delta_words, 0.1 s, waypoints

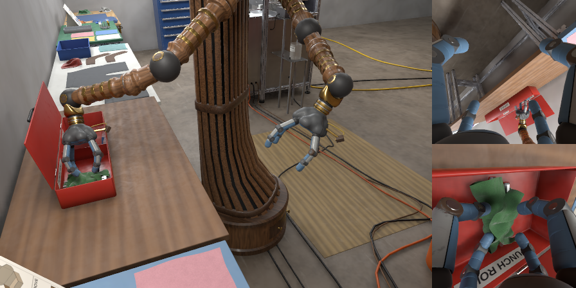R -523 697 1011, 20 83 -53, -47 -40 -79, 70, tips 0 -44 179, 45 0 179, 0 45 179, -44 1 179. L 233 608 959, -57 81 -15, 29 2 -96, 160, tips 0 89 179, 90 0 179, 0 -90 179, -90 0 179. Base. Camera 1599, -2 51 86, 100 3 0

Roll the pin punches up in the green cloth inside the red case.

R right 2 up 4 near 4 close 1t500500500i500500500m500500500r499499500 L right 0 tipaway 0 close 1t500501500i501500499m500501500r500500499 B500500500
